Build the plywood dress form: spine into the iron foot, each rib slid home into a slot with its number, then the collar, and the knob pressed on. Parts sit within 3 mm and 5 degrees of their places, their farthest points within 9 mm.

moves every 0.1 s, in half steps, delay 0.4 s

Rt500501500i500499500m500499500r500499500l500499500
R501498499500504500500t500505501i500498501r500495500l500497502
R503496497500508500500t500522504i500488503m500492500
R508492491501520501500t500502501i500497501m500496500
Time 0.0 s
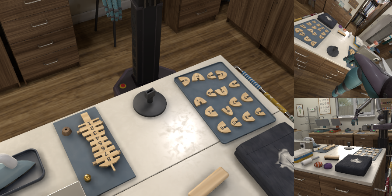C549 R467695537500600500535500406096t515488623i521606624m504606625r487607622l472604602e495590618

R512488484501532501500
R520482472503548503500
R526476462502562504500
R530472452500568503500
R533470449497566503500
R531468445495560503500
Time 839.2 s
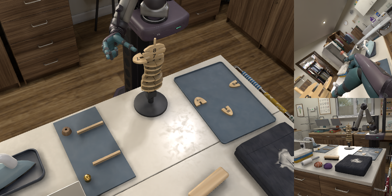C549 R478702477555497417417485446072t515488623i515606624m507544574r490540566l478539559e506632547

B500515500
B500508500
hold
hold
hold
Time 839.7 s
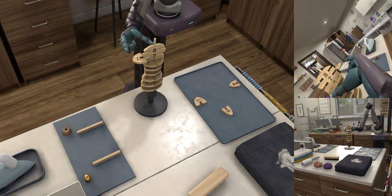C549 R493702486555497417417485446072t515488623i515606624m507544574r490540566l478539559e521632556

hold
hold
R501500499500502497500
R503502494503504494500
R504504487505510488500
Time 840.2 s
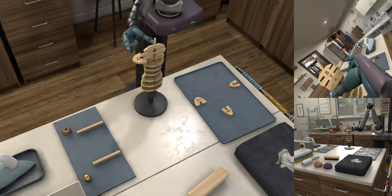C549 R495702487555497417417486446072t515488623i515606624m507544574r490540566l478539559e523632557

R507504480509516487500
R510502468512520487500
R511500461514520491500
R512500463
R510498468507508498500
R506500481
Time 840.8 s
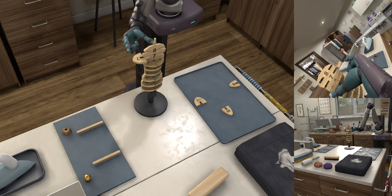C549 R495703485552496414415490449072t515488623i515606624m507544574r490540566l478539559e524631559

hold
hold
R500498500
hold
hold
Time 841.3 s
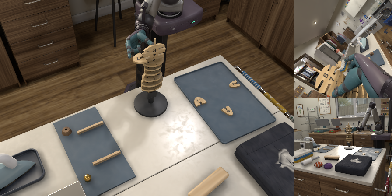C549 R497703478544500410410497456072t515488623i515606624m507544574r490540566l478539559e528629562

hold
hold
R497500500
hold
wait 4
Rt500497499i501504498m499501505r500500501
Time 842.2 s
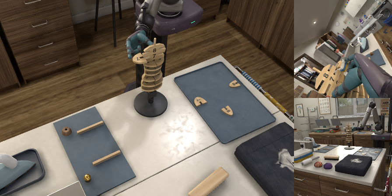C549 R497703478544500410410497456072t515488623i515606624m507544574r490540566l478539559e528629562

Rt499489495i503513494m498510522r499502514l501499507
Rt500482490i504519489m497544540r497524541l500506528
Rt499481487i505520487m498576529r494565544l495539544
Rt500487488i503515487m500573507r498586519l490581520
Ri502505493r501564496l492574496
Ri501503496
Ri500502498m500504498r501508495l500511490
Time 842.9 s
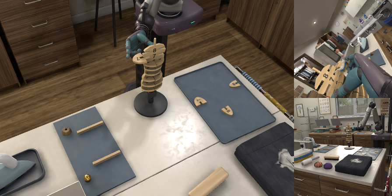C549 R497703478544500410410497456094t515477618i518615620m504557601r489543586l477537571e528629562

Rt500504504i500495504m500496504r500496504l501500500
R504498496t500504505r500495504
R508498488500500503500i500495504m500495504r500495504
R516496476t500503502i500499500m500499500
R521498468499500504500t500509505i500495503m500498501
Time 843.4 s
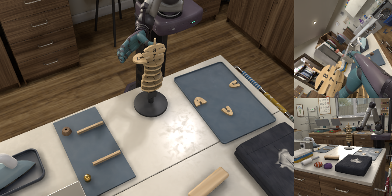C549 R497703478544500410410497456096t515464606i521629608m504630608r488630605l470621588e528629562

R526496462t500502501i500501500m500501500
R525498460499500504500t500507503i500496502m500498501
R524496465t500497498i500502499m500499501
R517498472t500501501i500498501r500496504l501497503
R506498481499500499500t500497499i500498502m500497503
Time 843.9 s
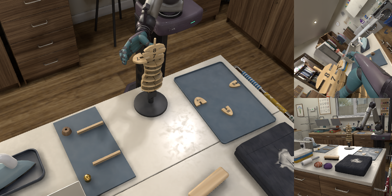C549 R499703475544500410410496456096t515471613i521622613m504625612r488624610l471620590e529629562

R495500490501500496500t500500501i500497503m500496504
R491500498t500501501l500499501
R495498503t500504503i500498501m500499500r500496502l500497503
Rt500504502i500499500
Rt500506503i500497502m500498501r500495503l500495504
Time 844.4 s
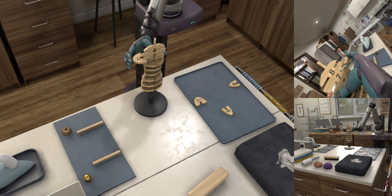C549 R503702468544501410410494456096t515473614i521620614m504623614r488621613l472617592e531630559

Rt501506502
Rt501506503i500496502
Rt500507503i500494502m500497501r500498501l500499501
Rt500508503i500493503m500497501r500498501l500499501
Rt500509503i500493503m500497501l500498501
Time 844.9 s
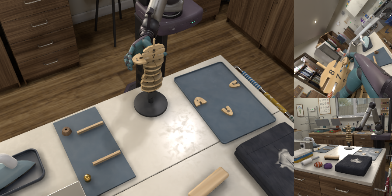C549 R502702468544500410410496456096t515475616i521618616m504619617r488616616l472613596e531630560

Rt500510504i500492504m500498502r500498501
Rt500510504i500490505m500498502l500499501
Rt500512504i500488505m500497501r500499501
R502498504t501500500i500497502m500502500r500505497l500504497
R502498507499500501500i500498501m500502500r499500500l500500499
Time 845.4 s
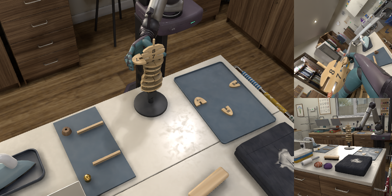C549 R502702468544500410410496456096t515479617i521618617m504615619r488613618l472609599e531630560

R503498508t500507503i500494503m500500501r500498501l500498501
Rt500519506i500488505m500495501
R502500504t500532507i500482506m500491501r500498501
Rt501532506i500481506m500493501
Rt500527505i500480507m500495502r500499501l499502499
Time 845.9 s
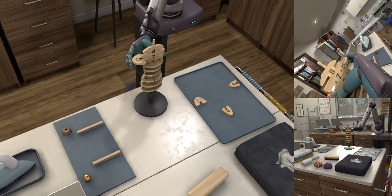C549 R502702468544500410410496457096t515478618i521618617m504615620r488614617l472609599e531630560

Rt499519503i500482506m500498501r500499501
Rt498516503r500498501
Rt499490497i501498502m500507499r500503498l500504497
R500498503t499489496i501498502m500508499
R503498505t499493498i501499500m500505500r500499501l500499501
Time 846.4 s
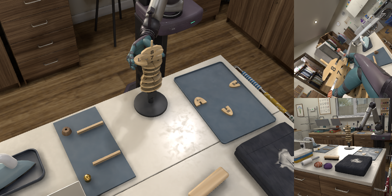C549 R503702469544500410410495456096t516491622i520614619m504606622r488610620l472605602e531630560

R505498507t500507502i500496501m500499500r500496503l500498502
Rt500522505i500490503m500494501r500496502
R502500504500502500500t500533505i499484505m500491502
Rt500532504i499482505
Ri500480505m500495501
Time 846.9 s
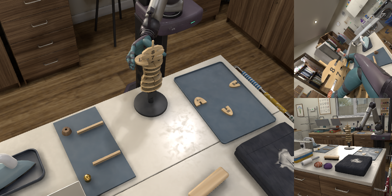C549 R502702469543500410410495457096t515481620i521613621m504612622r488612619l472607601e531630560

Rt499489497i501497502m500506500r500502499l499504498
Rt499486497m500507500
Rt499485496
Rt500495498
R500498503t500501501
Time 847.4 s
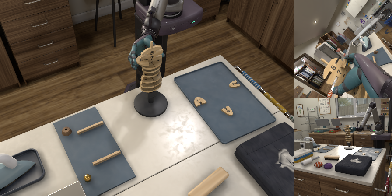C549 R503702469543500410410496457095t516496624i520609622m504602624r488608621l473603603e531630561

Rt500503501
Rt500503501
hold
hold
Rt500493495i500507496m500507495r500507496l500506495
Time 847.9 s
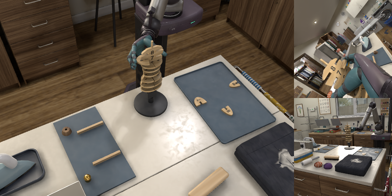C549 R503702469543500410410495457096t515482621i521608623m504609624r488610620l472607600e531630560

Ri500509495
Rt500494497i500507496m500505497
Rt500498499i500502499
R496500507i500499500
R491500516
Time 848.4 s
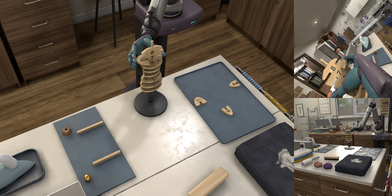C549 R503702469543500410410495457096t515484621i521610622m504611623r488611619l472609599e531630561

R485498532
R477498547
R475498555
R476500551
R481500539
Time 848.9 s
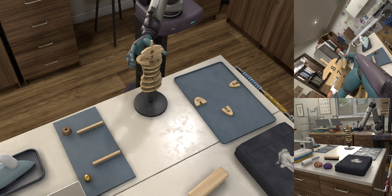C549 R502702470543500410410495457096t515479618i521615619m504616620r488616616l471613595e531630561

hold
hold
hold
R500498503
hold
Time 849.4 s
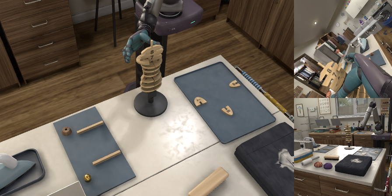C549 R499702478543500410410495457096t515479618i521615618m504616620r488616616l471613595e529628564

hold
R496500507t500505503i500491506m500495503r500494503l500494505
R492500515
R484498526t500504502m500494503r500495503
R481498536t500504503m500495503r500496503l501496503
R481498539m500496502r500496502
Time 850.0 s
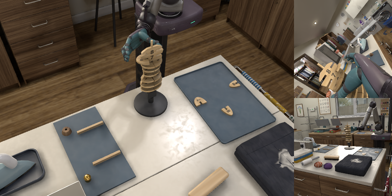C549 R498702480543500410410495457096t515479618i521615619m504616620r488616616l471613596e529628564

R486500533t500504502
R491498522t500502501
Rt500502501
hold
hold
